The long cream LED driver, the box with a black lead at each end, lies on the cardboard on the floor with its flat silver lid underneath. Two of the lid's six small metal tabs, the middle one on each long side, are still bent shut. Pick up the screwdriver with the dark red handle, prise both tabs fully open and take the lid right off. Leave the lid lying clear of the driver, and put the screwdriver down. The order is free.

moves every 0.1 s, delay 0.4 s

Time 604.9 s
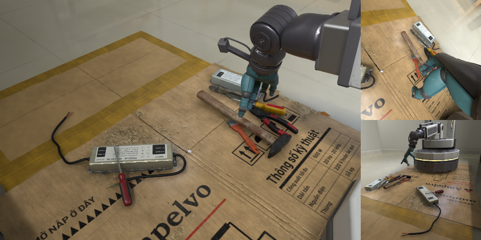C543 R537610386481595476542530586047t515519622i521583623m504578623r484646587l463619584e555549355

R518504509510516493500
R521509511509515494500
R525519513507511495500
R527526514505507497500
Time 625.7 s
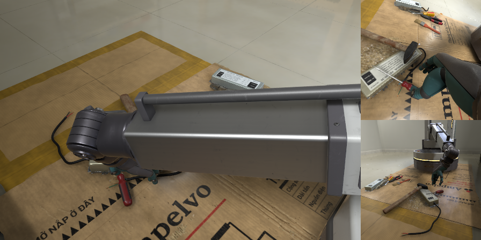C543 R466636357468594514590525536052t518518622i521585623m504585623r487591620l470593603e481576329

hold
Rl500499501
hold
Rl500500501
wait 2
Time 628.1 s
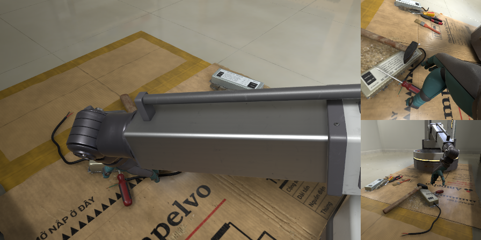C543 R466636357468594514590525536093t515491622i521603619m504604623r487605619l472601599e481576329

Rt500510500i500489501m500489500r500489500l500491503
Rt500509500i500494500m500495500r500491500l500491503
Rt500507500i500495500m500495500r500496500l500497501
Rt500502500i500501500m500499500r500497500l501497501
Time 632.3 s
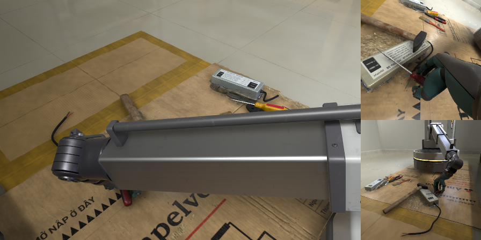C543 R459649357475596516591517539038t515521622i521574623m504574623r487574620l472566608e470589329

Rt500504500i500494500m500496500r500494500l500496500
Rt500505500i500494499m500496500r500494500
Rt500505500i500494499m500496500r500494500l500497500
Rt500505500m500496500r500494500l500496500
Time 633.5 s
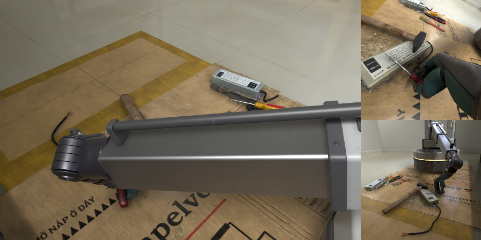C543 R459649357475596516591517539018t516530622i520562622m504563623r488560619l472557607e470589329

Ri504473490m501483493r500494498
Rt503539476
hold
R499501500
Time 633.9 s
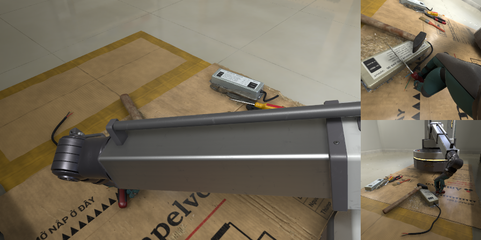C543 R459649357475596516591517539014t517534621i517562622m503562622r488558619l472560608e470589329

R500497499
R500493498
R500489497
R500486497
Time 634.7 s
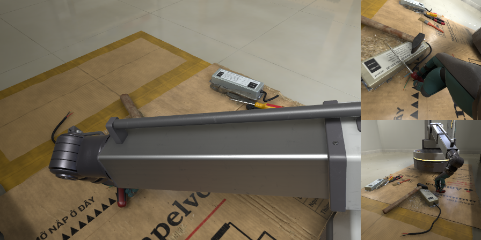C543 R459645356475596516591517539013t518534621i521562623m504562623r487557619l473559608e470585328

hold
hold
hold
hold
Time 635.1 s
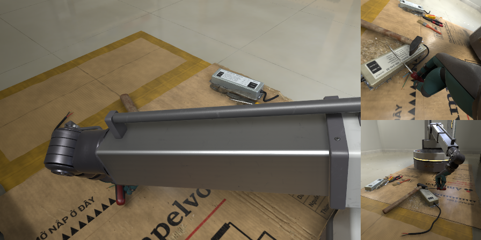C543 R459641355475596516591517539013t517534621i521562623m504562623r487557619l473559608e471581327

Rt500539477m501483491
R501499500
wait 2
Rt492512499i500490498m502492500r501491498l500498500
Rt495519495r501489497
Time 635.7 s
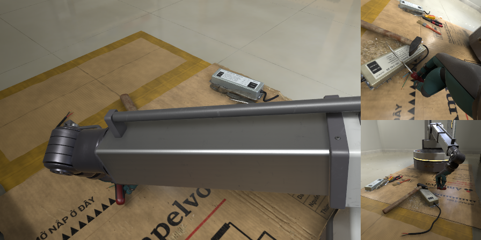C543 R459641355475596516591517539013t517533621i521561622m503562623r487557619l473559608e471581327

Rr501489497
Rt499514495i500495499m500494499r501492497
Ri500497499r500501500
Rt500505498m500497499r500504501
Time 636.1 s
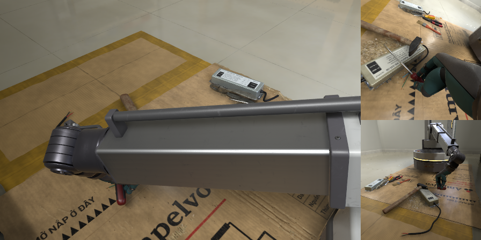C543 R459641355475596516591517539006t512537622i521555621m504559624r488552618l473558608e471581327

Rr500506502
hold
Rr500502501
hold
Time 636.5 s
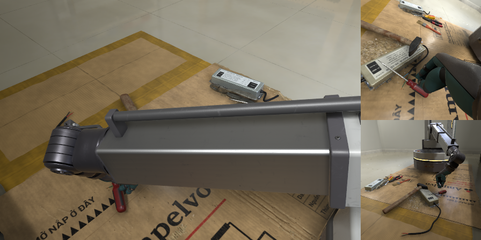C543 R459641355475596516591517539000t510546619i521552620m504556624r488548616l473557608e471581327

hold
hold
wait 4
Rt502500500i500501500m500498499r499502501
Rt503496502i500502500m500499499r499503501
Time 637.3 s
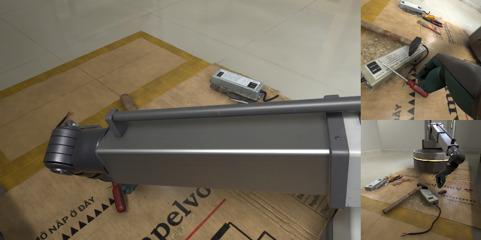C543 R459641355475596516591517539000t510546619i521552620m504556624r488552618l473557608e471581327

Rt504492502i500505501m500503500r499507501l500504500
Rt503489502i500505501m500502498r500507501l500505500
Rt502488501i500510502m500507499r500511501l500508500
Rt501488501i500511502m500507500r501507500l501507500
Rt501488500i500512501m500511500r500511500l501508500
Rt500488500i500511500m500509500r500512500l500510500
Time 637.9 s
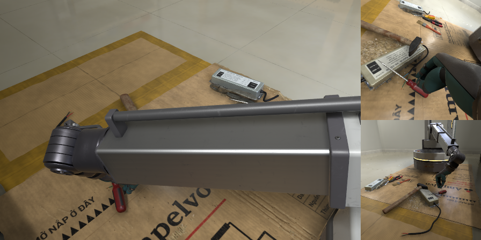C543 R459641355475596516591517539003t514539621i521557621m504557623r487558619l473560608e471581327

Rt500488500i500511500m500512500l500511499
Rt500488500i500511500m500511500r500511500l499513498
Rt501500500i500499500m500502500r500501500l499502500
Rt500501500i499499500m500502500r500502500l499502500
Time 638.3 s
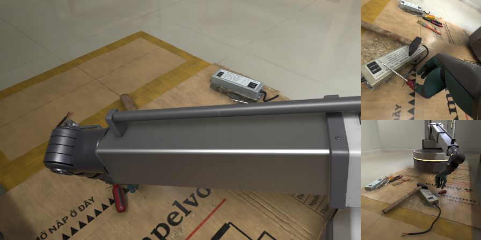C543 R459641355475596516591517539030t515525622i521570623m504568623r488570619l474570608e471581327

Rt500499500i499501500m500503500r500502500l500502500
Rt500498500r500503500l500503499
Ri500503500r500501500
hold
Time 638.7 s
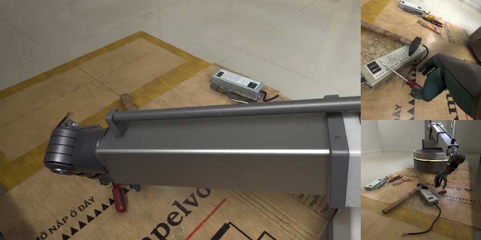C543 R459641355475596516591517539042t515518622i521575623m504575623r488577619l472578607e471581327

Rl500499500
Rl501498501
hold
Rl500499500
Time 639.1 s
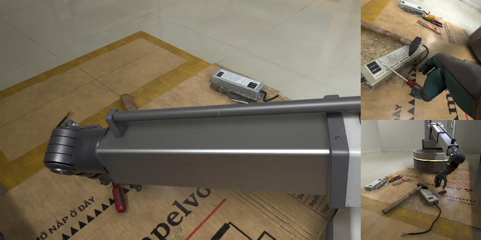C543 R459641355475596516591517539048t515516622i521579623m504579623r488579619l472581606e471581327

Rl499502500
hold
Rl500502500
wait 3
R496503496501502496500
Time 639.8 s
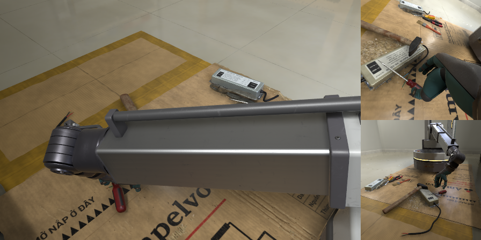C543 R459641355475596516591517539048t515516622i521579623m504579623r488579619l472581607e471581327

R494507491501503493500
R493511491501503493500
R494512494501502495500
R496512498500501497500
R498511501
R499510502
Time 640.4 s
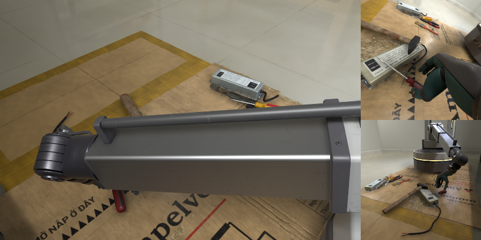C543 R458643352483597518593510536048t515516622i521579623m504579623r488579619l472581607e465585324

R498510502500500500500
R498510502
R499510502
hold
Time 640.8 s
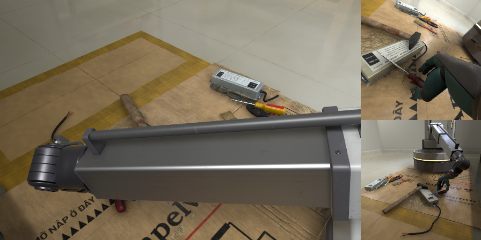C543 R457648352486597518593507535048t515516622i521579623m504579623r488579619l472581607e462589325

R500502501
hold
hold
hold
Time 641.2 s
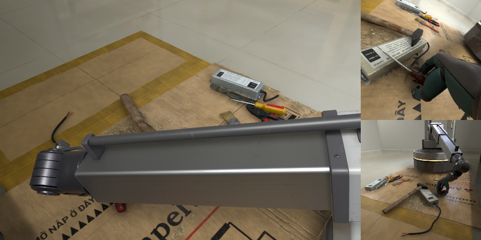C543 R456652353486597518593507535048t515516622i521579623m504579623r488579619l472581607e461593325

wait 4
Rt500501500i500498500m500499500r500499500l500499500
Rt500504500i500495500m500495500r500495500l500495501
Rl500496501
Rt500504500i500495500m500495500r500495500
Rt500503500i500495500m500495500r500495500l500496500
Rt500503500r500495500l500495500
Rt500504500i500496500m500495500r500495500
Rt500504500i500496500m500495500r500495500l500495500
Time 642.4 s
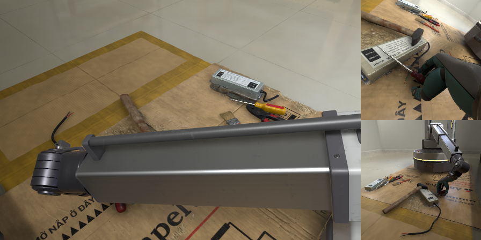C543 R456652353486597518593507535041t515519622i521575623m504575623r488575619l472577607e461593325

Rt500504500i500496500r500495500l500493500
Rt500504500i500495500m500495500r500495500l500493500
Rt500505500i500495500m500496500r500495500l500494500
Rt499505500i500495500m500495500r500495500l500496500
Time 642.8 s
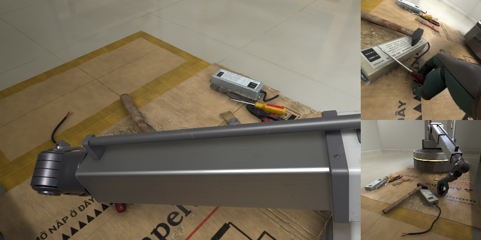C543 R456652353486597518593507535032t515523622i521570623m504570623r488569619l472572607e461593325

Rt499505500i500495499m500495500r500495500l500497500
Rt499500500i500495499m499500500r500494500l500497500
Rt501509497i500497499m500499499r500498499l500497500
Rt503527489i500489497m500494497r500496499
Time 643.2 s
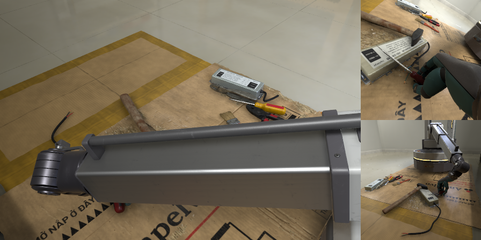C543 R456651353486597518593507535022t516527622i521564623m504564623r488564620l472564607e461593325

Rt506541478i499480493m501489495r501494498
Rt506541475i499475490m501487494r501493498
Rt505539476i499472489m501486494r501493497l500499500
Rt503538477i500471489
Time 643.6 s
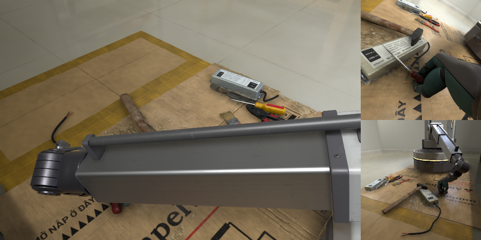C543 R456652353486597518593507535018t515529622i521561622m504562623r487560620l472561607e461593325

Rl500499500
Rr500496499
hold
hold
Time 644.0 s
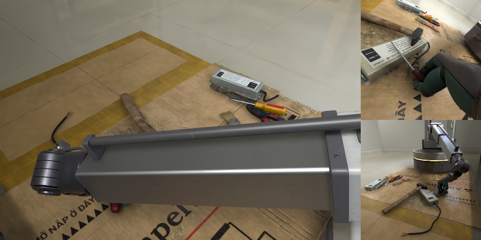C543 R456652353486597518593507535013t518534621i520562623m505561622r488557619l472560607e461593325

hold
Rt502539476r501495498
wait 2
R500496500
R500492500
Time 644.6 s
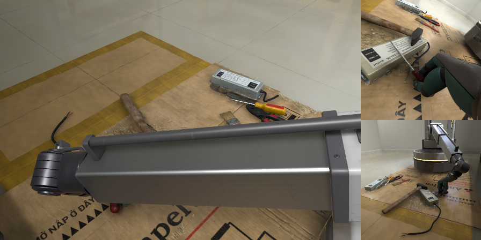C543 R456652353486597518593507535013t518534621i520562623m505560622r488557619l472559607e461593325

R500491500t501538477
R500492500
R500494500
hold
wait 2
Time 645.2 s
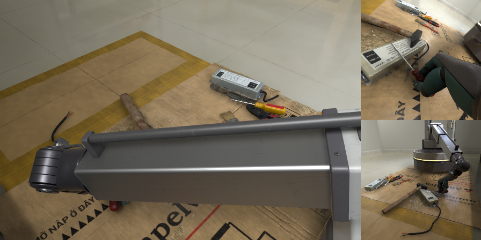C543 R456649353486597518593507535013t518533621i520562623m505560622r488557619l472559607e461590325

hold
hold
hold
Rt500538477
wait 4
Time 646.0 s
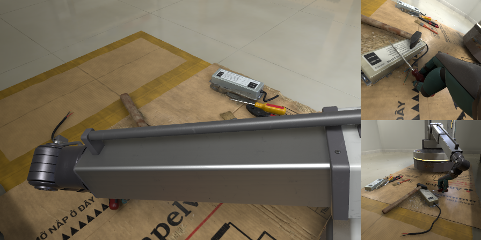C543 R456648353486597518593507535013t517533621i520562623m505560622r488557619l472559607e461589325

hold
hold
hold
hold
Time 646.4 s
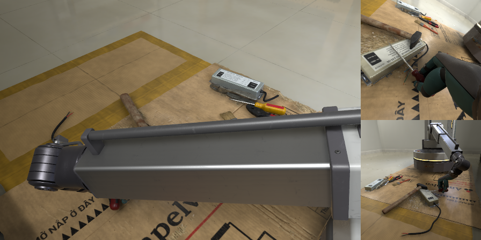C543 R456648353486597518593507535013t516533621i520561622m505560622r488558619l472559607e461589325

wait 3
R502498492
R505495484
R507494479t500538478
R508493479499500500500
R506490479495501502500
R504487481491502504500
R502485485487502506500
R501484490484502507500
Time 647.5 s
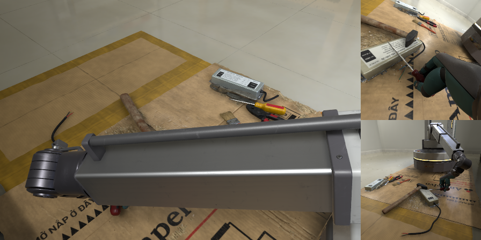C543 R458646347486597518593507535013t516533621i520561622m505560622r488558619l472559607e464587318

R500483494482503508500
R500482496482503508500
R500483497482503508500
R501483498482503508500
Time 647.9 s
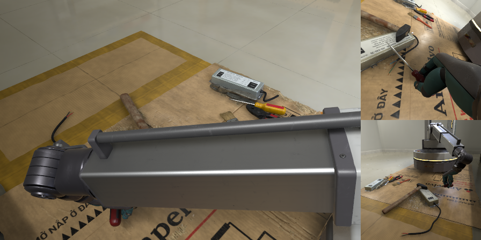C543 R459641339480598505593518531013t516533621i520561622m505561622r487558619l472559607e469578320

R502484499482503508500
R503484501482502509500
R503484502482502509500
R503485503482503508500
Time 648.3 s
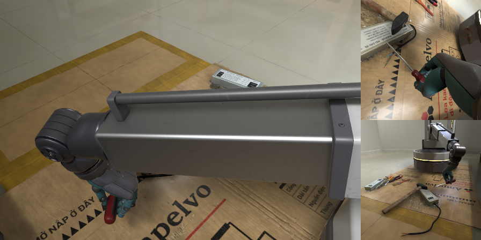C543 R459634336468593482591535520013t515533621i520561622m505561622r487558619l472559607e474570330

R504487504482504508500
R504488504483504509500
R503490505485506510500
R501493506488509511500
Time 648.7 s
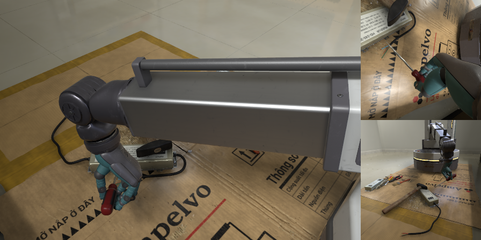C543 R459627335456581461587550506013t515533621i520561622m505561622r487558619l472559607e482565342

R500496506490512511500
R499497505492514511500
R498498506494515512500
R498499506494515512500
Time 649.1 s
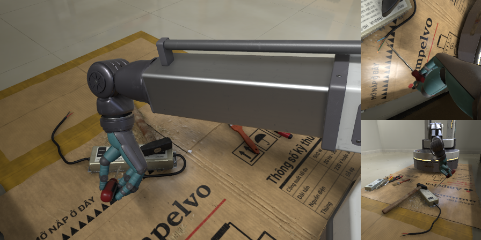C543 R460621337443564448579560487013t515533621i520561622m505561622r487558619l472559607e491565353

R499499506494515511500
R499499506494515511500
R500499507494515511500
R500499507494515512500
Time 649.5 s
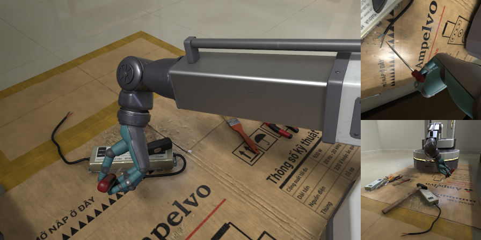C543 R459620339424547456563570466013t515533621i520561622m505561622r487558619l472559607e502569356

R500498506494515512500
R501499507494515511500
R502499507494515511500
R502499507494515511500t501537479m500486493r501493497
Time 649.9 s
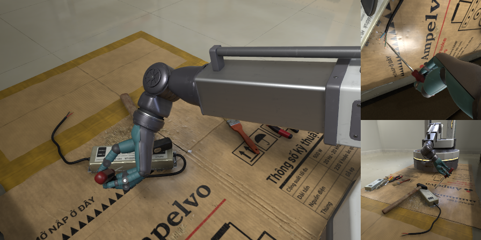C543 R458619342409531471542574448013t515533621i520561622m505561622r487558619l472559607e513574355

R502499507495515511500
R502500507495515511500
R503500507494514512500
R504500507494515512500
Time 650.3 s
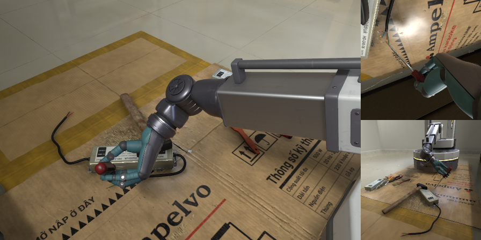C543 R457618346401513490517574435013t515533621i520561622m505561622r487558619l472559607e522579352

R504500507494515511500
R504500506494515511500
R504501506494515511500
R504501506494515511500
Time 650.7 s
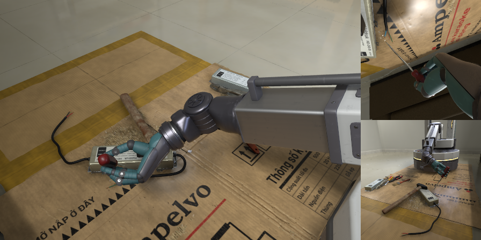C543 R458617349401497511490569428013t515533621i520561622m504560622r488558619l472559607e530586348

R505501506494514511500
R505502506495512510500
R504505506496509507500
R503509505498506505500
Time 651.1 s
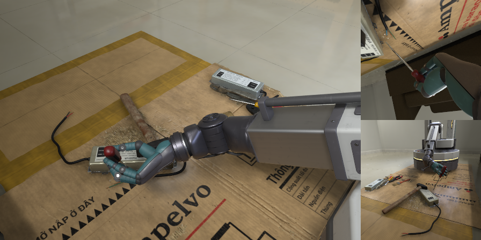C543 R460617353407484533464559428013t515533621i520561622m504560622r488558619l472559607e535594341

R503510505499504503500
R502510504
R501506502
hold
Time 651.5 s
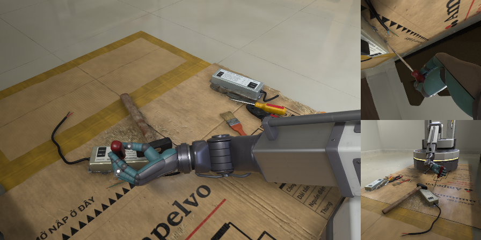C543 R462618356416475548446549431013t515533621i520561622m504560622r488558619l472559607e536600338

hold
R500500500
hold
hold
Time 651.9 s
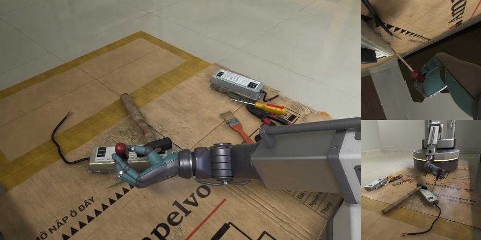C543 R463621357418474550444548433013t515533621i520561622m504560622r488558619l472559607e537603338

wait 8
R500499503497498500500
R501499506495496500500
R502498507494496500500
R502498507494496500500
R501498507493495500500
R501499508493495499500
